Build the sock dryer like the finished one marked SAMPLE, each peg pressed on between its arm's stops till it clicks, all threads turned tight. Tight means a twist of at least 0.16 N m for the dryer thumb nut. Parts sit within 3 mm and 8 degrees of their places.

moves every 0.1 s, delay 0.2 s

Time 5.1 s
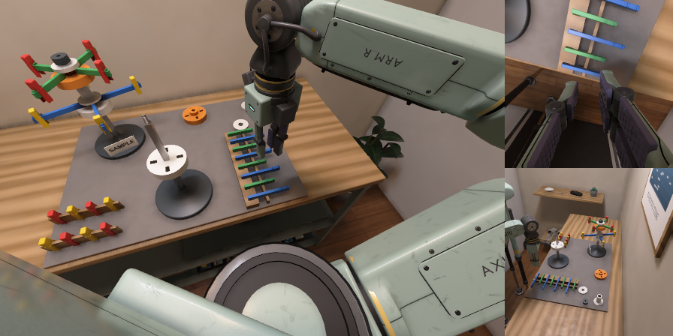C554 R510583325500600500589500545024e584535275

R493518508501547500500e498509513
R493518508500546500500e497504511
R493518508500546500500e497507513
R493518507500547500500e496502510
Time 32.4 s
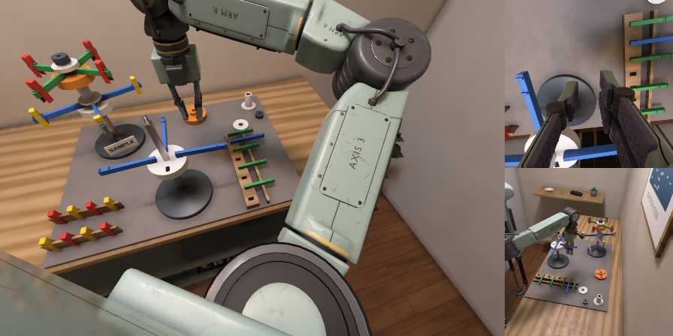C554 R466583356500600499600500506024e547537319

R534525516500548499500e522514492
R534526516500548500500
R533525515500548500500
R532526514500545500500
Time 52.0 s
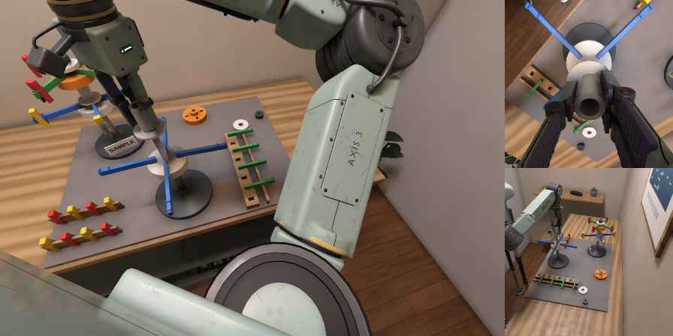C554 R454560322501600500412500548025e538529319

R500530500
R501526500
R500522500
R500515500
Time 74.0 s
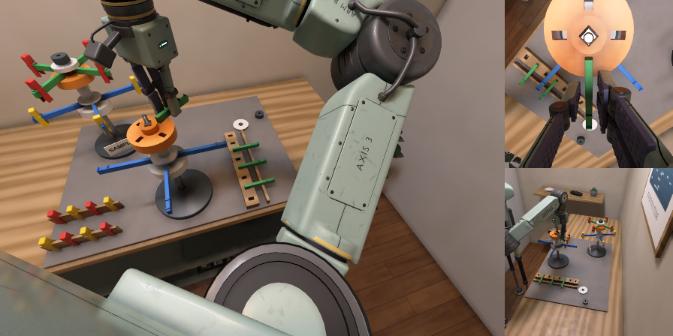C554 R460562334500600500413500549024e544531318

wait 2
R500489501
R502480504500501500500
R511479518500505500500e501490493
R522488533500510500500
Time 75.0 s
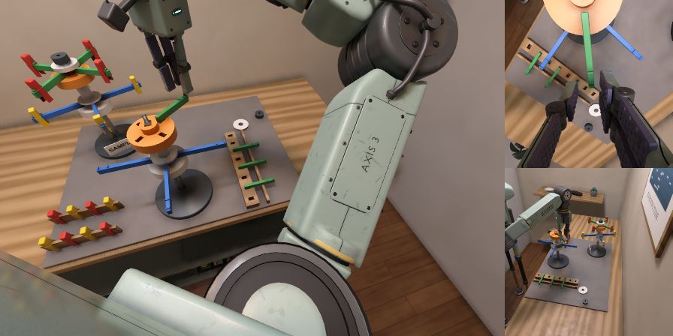C554 R469554348500600499421500561024e546529315

R530535526501518499500
R527544515500518500500
R523551504501517500500
R520553498501516500500
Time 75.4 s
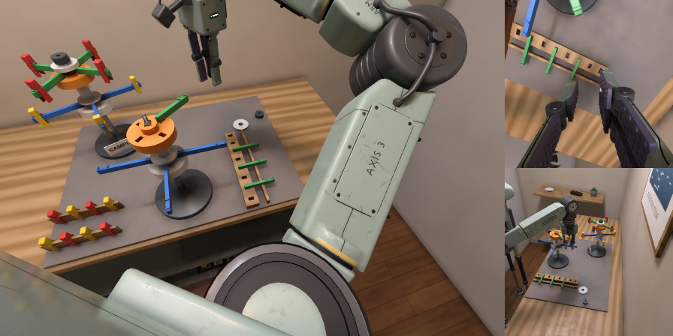C554 R482565362500600500438501579024e554535314

R517553496500515500500
R517553496500514500500
R517553496500514500500
R516550496500512500500
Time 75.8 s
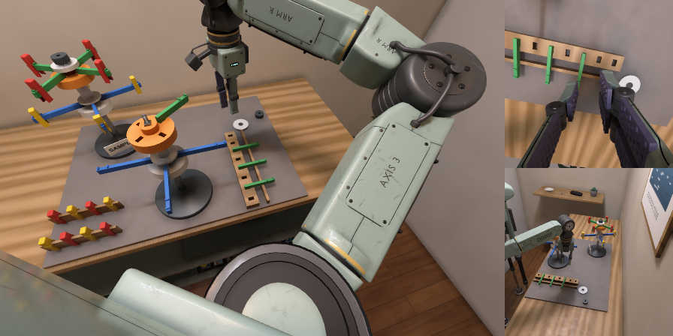C554 R489583362500600500455500589024e562541311

R511541497500509500500
R505529499
R501516499
R500506500
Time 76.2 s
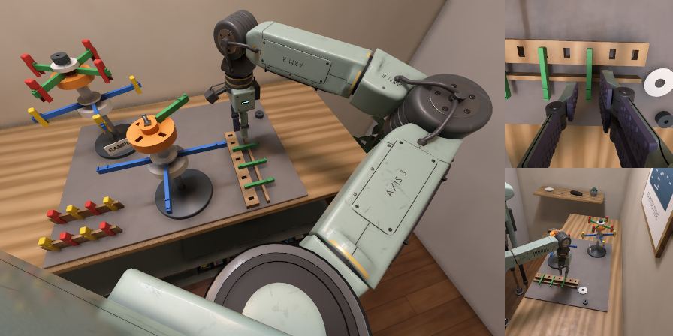C554 R495605360500600500472500596024e569551308

hold
hold
R500509501
R500518501
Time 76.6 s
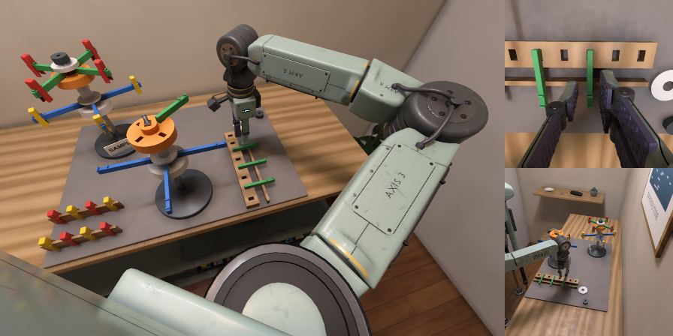C554 R496607360500600500472500596024e569551309

R500524501
R499523501
R499518500
R500511500
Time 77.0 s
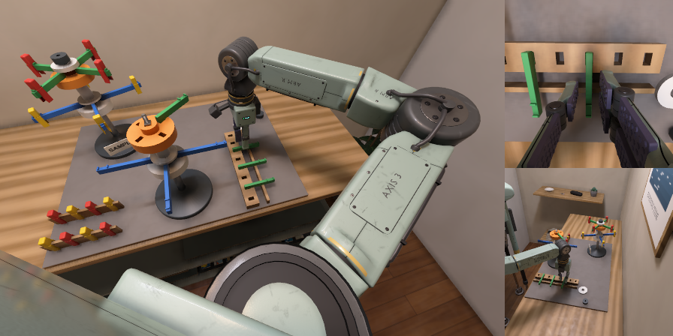C554 R495616360500600500472500596024e570555309

R500505500
hold
hold
R500500500500500501476
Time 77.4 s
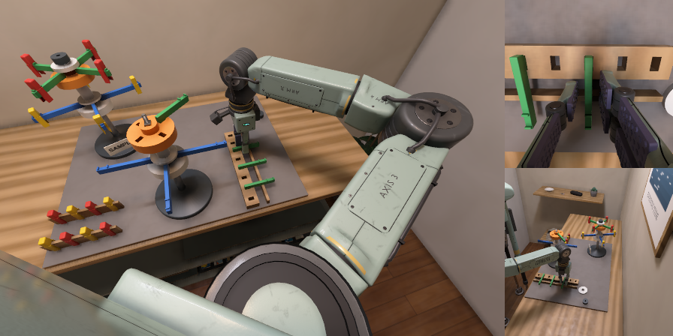C554 R495619360500600500472500596024e570557310

hold
hold
hold
hold
hold
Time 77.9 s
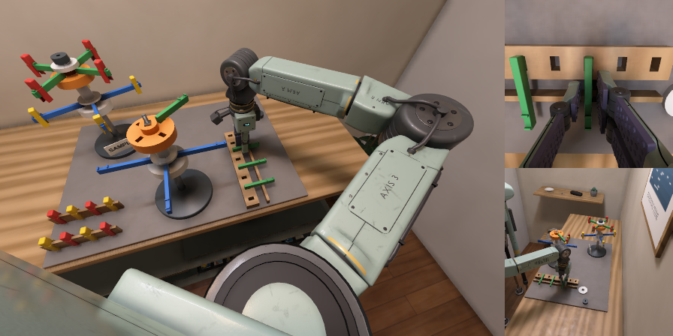C554 R495619360500600500472500596010e570557309

hold
hold
hold
hold
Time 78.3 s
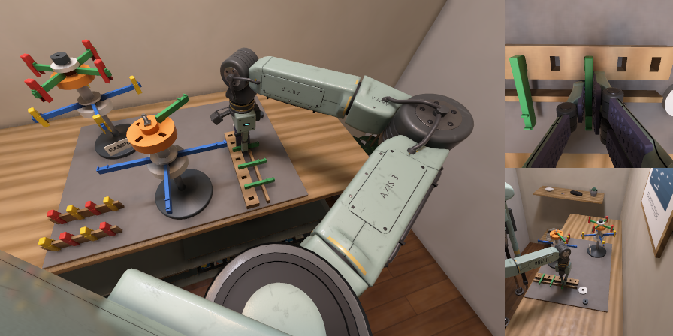C554 R495619360500600500472500596007e570557309

R500490500
R500479499
R501468498500502500500
R501463496500504499500
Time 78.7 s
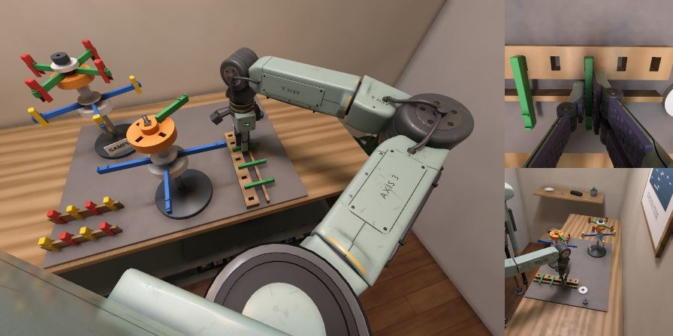C554 R495616360500600500472500596007e570555309

R502456491500507499500
R502452486500510500500
R503449483500512500500
R503448483499512500500
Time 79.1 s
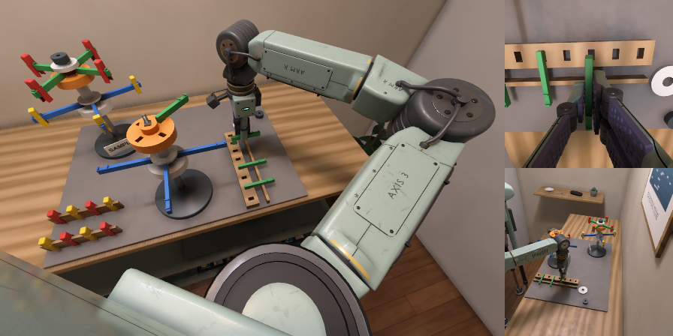C554 R496600358500600501478500598007e570546305

R503447483499512500500
R502449484499512500500
R502448483500513500500
R500449481499513500500
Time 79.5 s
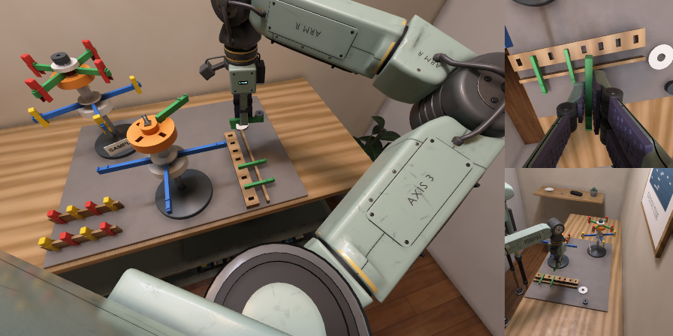C554 R497582352500600500493500600007e570537301

R493452476499514500500e493483494
R484458472499515500500e490484498
R473471468500515500500e487487503
R466482465500515500500e484490508
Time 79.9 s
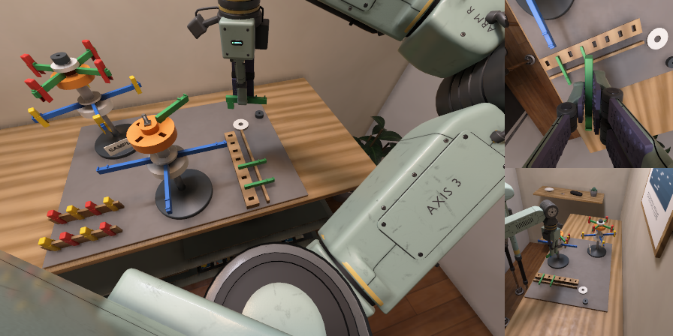C554 R495559342500600500515500599007e567526296

R461493464499513500500e482498517
R458498464499513500500e478500522
R457501464499512500500e475499523
R460501467500512501500e474500523
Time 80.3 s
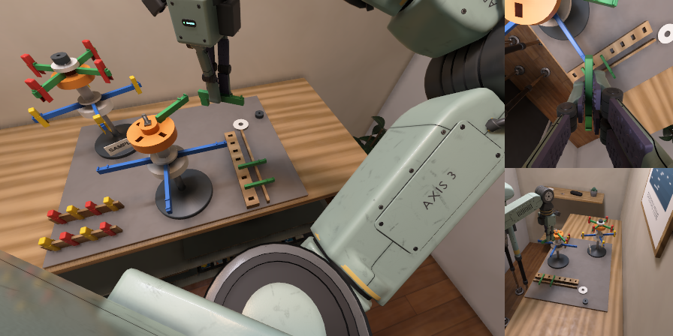C554 R484552330500600501532499595007e562523298

R469506474500509501500e480502518
R481511484499506501500e487507515
R492509494e495507509
Re498504504
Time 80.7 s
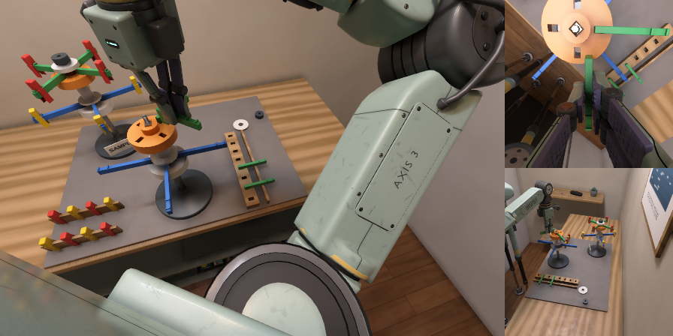C554 R468553317500600501546499589007e552523307

R500501500
hold
hold
hold
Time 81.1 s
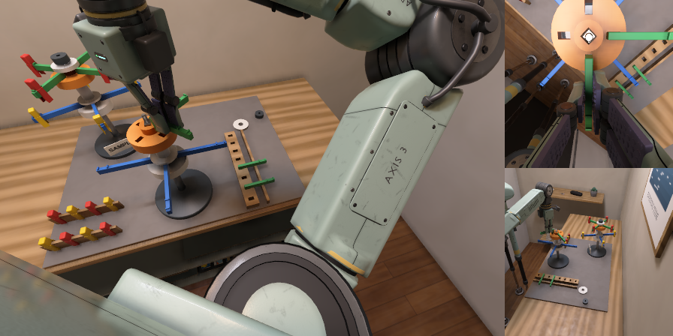C554 R466555315500600500549500587007e551524309

R500502500
R500504499
R500505500
R500505500501500500500
R500506500
R500506500
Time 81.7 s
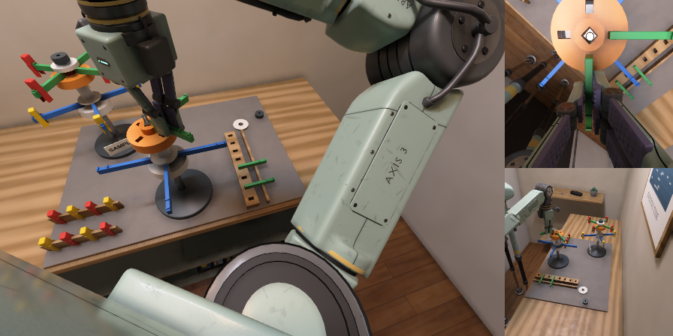C554 R466557315500600500548500587007e551525309

R500507500
R500507501
R500506500
R500506500
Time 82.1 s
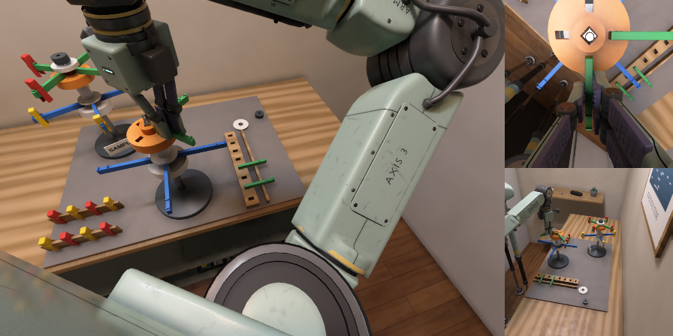C554 R466559315500600501548500588007e552526309

R500506500
hold
hold
R500501500500500500517
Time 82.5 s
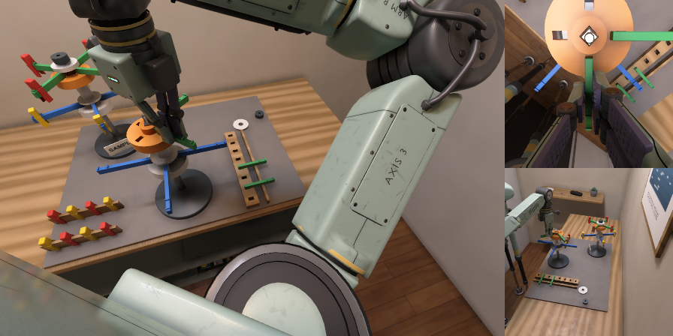C554 R466561315500600501548500587007e552527310

hold
hold
hold
hold
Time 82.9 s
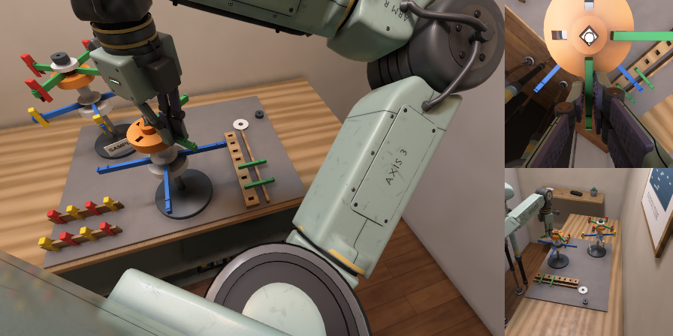C554 R466562315500600501548500587013e553527310

hold
hold
hold
R500488500
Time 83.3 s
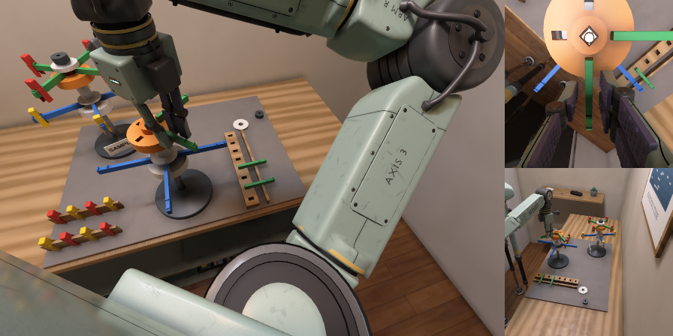C554 R466562315500600501548500587024e553527310

R503479501499499499500
R518480504500494499500
R535491509500488500500
R545508512500483500500
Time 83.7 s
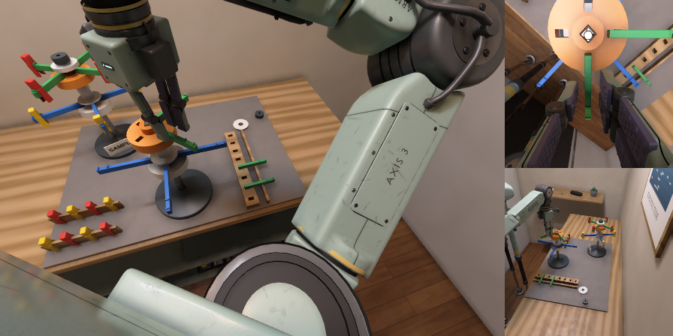C554 R467556315500600500547500588024e552525309

R543525512500480500500e537530488
R538539511500479499500e538522478
R532545509500480499500e535517474
R528550507500481499500e531519476
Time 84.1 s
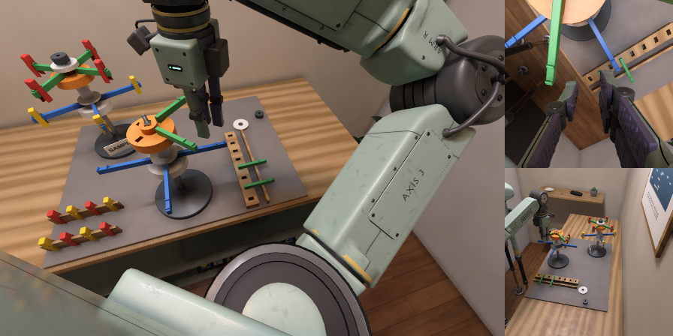C554 R484561320499600501525500597024e564536306

R526551507500481500500e528518475
R525550507500482500500e525515474
R525550507500482500500e523517475
R525550506500482500500e520527481
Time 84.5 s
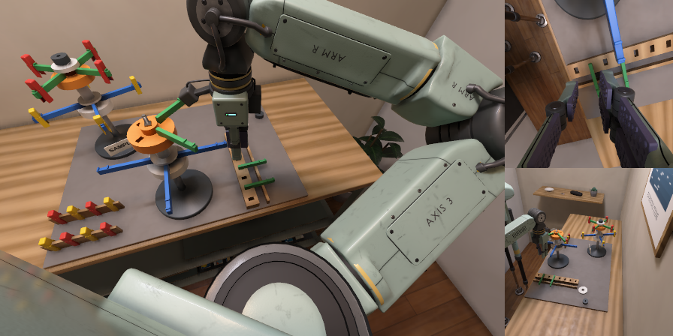C554 R496584323500600500495500600024e579545294

R522547506500484500500
R515540504501489500500
R507530502501494500500
R502517500
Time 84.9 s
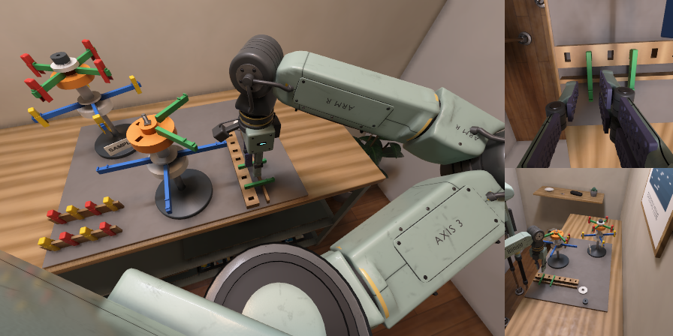C554 R505601325500600500475500597024e585553288

hold
hold
hold
hold
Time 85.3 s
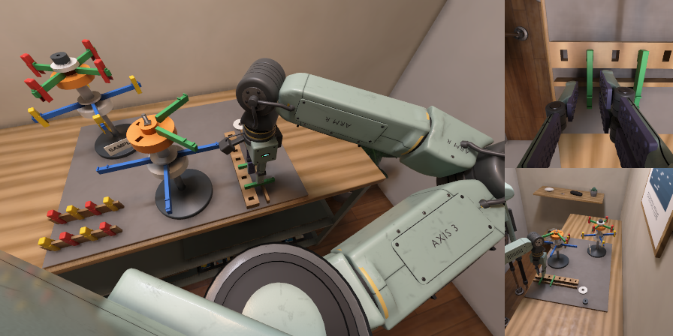C554 R506607326500600500472500596024e587559287

R500509501
R500518501
R500524501
R500522501
R500518500
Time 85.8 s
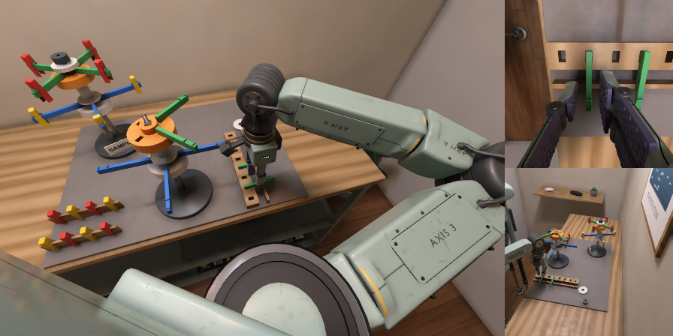C554 R506612326500600500472500596024e587561287

R500511500
R500505500
hold
hold
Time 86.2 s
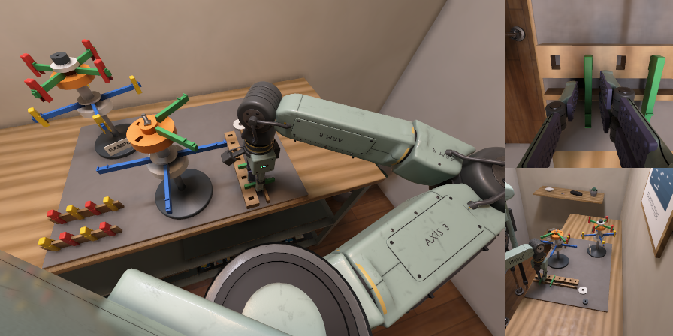C554 R506618326500600500472500596024e587564287

R500500500500500500476
hold
hold
hold
hold
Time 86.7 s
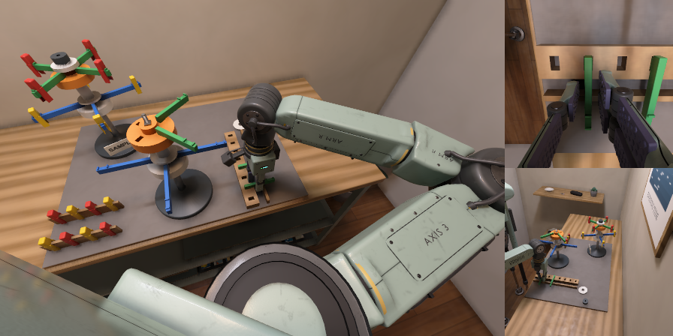C554 R506619326500600500472500596015e587564288

hold
hold
hold
hold
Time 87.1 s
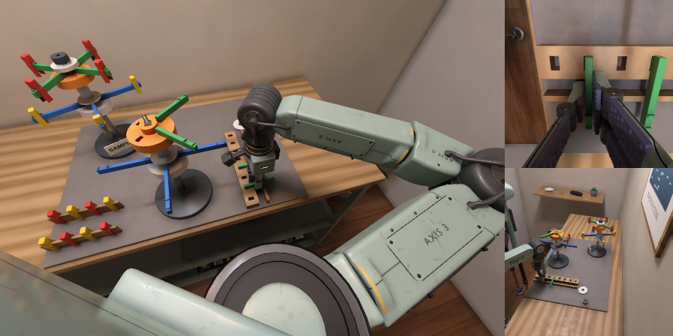C554 R506619326500600500472500596007e587564288

hold
R500490500
R500478500500501500500
R498468499500504500500
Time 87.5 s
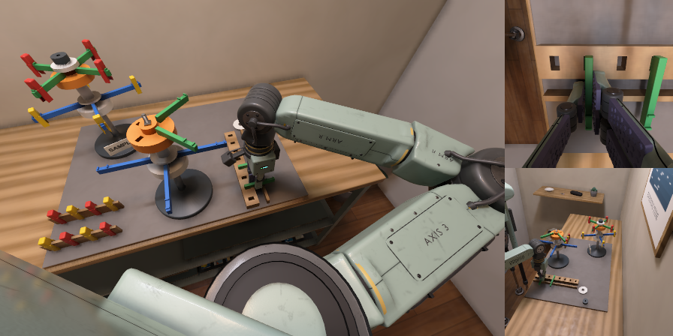C554 R506619326500600500472500596007e587564288

R495463499499509500500
R491456498499519500500
R488449497500527500500
R485448495500531500500
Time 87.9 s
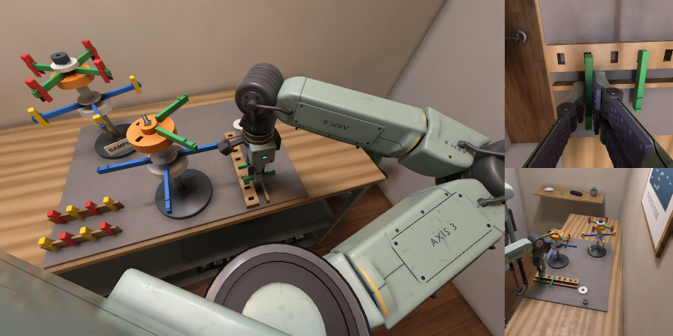C554 R505607326500600500477500597007e586558288

R485448495500533500500
R484446496499534500500
R484446496499534500500e482463499
R484446496500534500500e482472504
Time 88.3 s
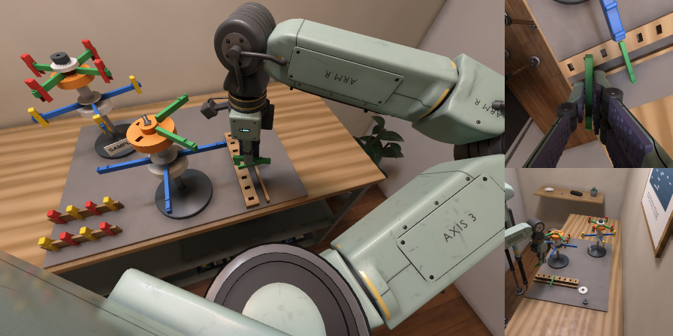C554 R499586324500600501518499598007e581540288

R484448496500534500500e482478507
R481451494500534500500e478478509
R476453493500536500500e475480514
R466460491500539500500e469484523
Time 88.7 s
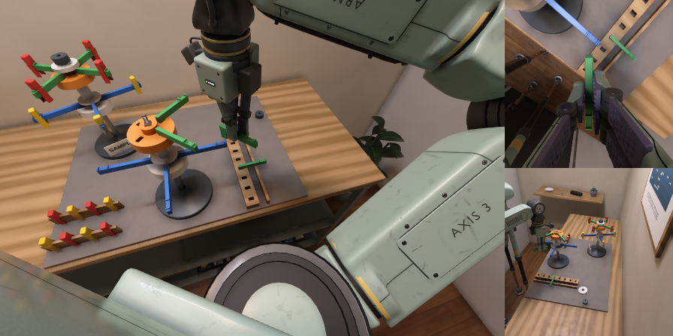C554 R493565322500600501562499579007e573527288

R458470489500540500500e464486528
R452483487500538500500e460489530
R449492485500536500500e458495532
R447499485500535501500e454500534
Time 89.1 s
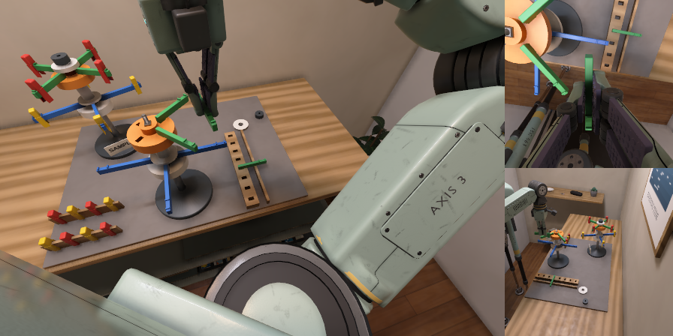C554 R477547318501600501595499530007e557519299

R446502485500535501500e452503533
R450508486500536501500e454503527
R456515488500535501500e460505521
R473522493500526501500e476512519
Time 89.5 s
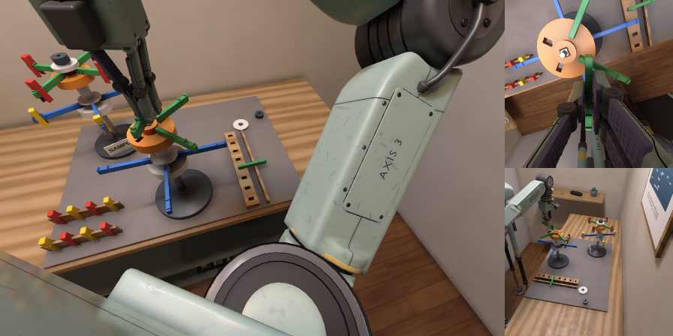C554 R456546312501600500598499482007e537518312

R490524498500515501500e491519517
R500516500e500515511
R501507500500502500500e500507505
R500500500
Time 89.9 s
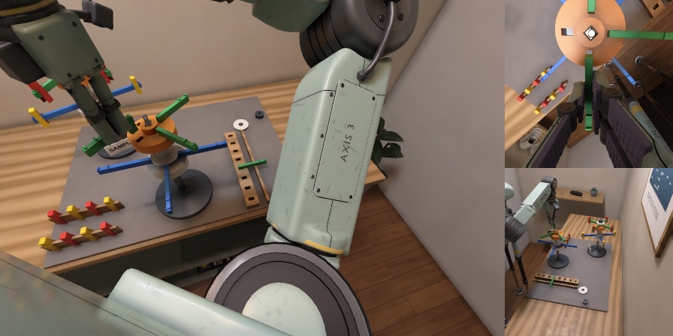C554 R446554309501600500588499453007e531522318

hold
hold
hold
hold
R500501501
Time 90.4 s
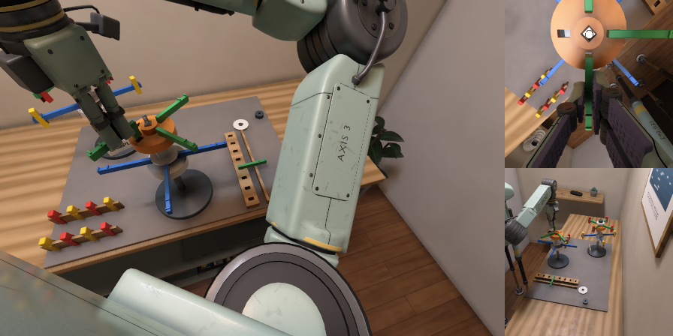C554 R447555309501600500587499452007e531524319

R500503501
R500505500
R500506500
R501506500
R500506500
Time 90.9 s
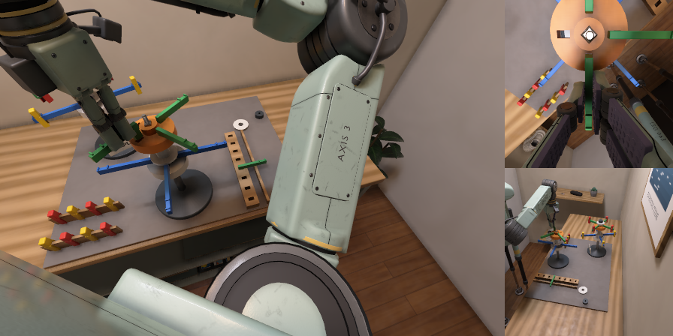C554 R447557309501600500588499452007e531525319

R500506500
R500506500
R500505500
R500505500
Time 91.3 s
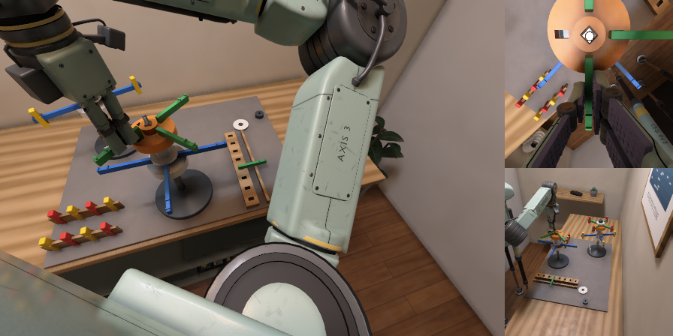C554 R447559309501600500588499452007e532525319

R500506500
R500505500
hold
hold
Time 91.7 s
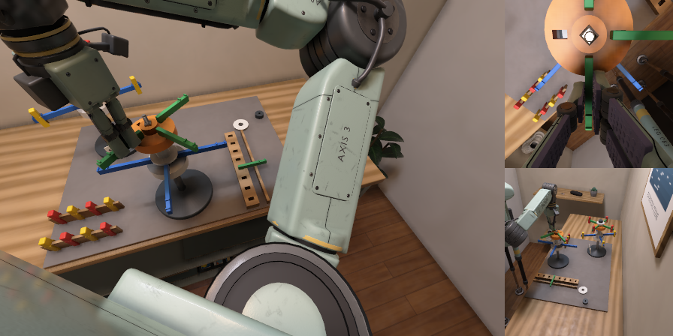C554 R447562309501600500588499452007e532526320

R500500500500500500517
hold
hold
hold
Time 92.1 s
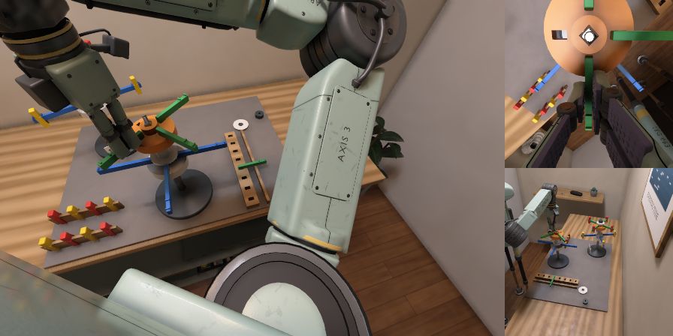C554 R447562309501600500587499452011e532526320

hold
hold
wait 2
R501489500
R504479501
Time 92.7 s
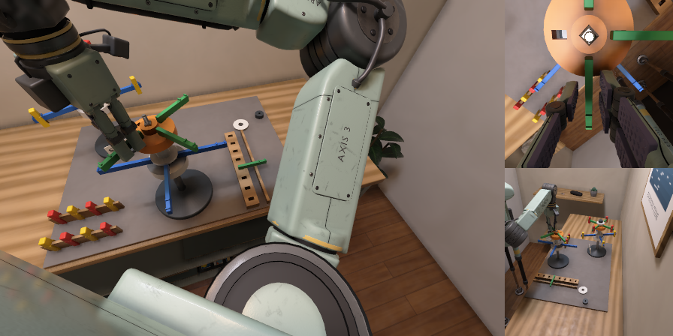C554 R447562309501600500588499452024e532526320

R521476504500504501500
R539480508500509501500e534503488
R553485510500513500500e544509485
R555491511499514499500
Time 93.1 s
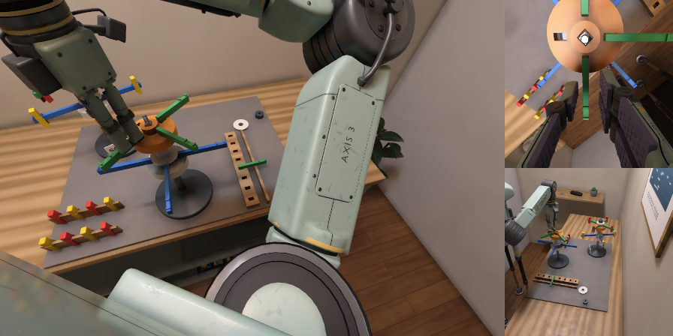C554 R452554311500600500586500449024e539525316

R554502514499515499500
R552512518500516499500
R543525521500515499500
R534536524500515499500e535514478
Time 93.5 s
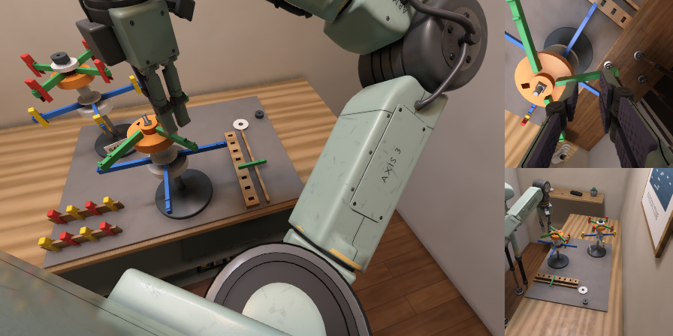C554 R471551315500600500575500434024e553529310

R527545525500515499500e529513480
R522548525500514500500
R519549525500513500500
R518549525500513500500
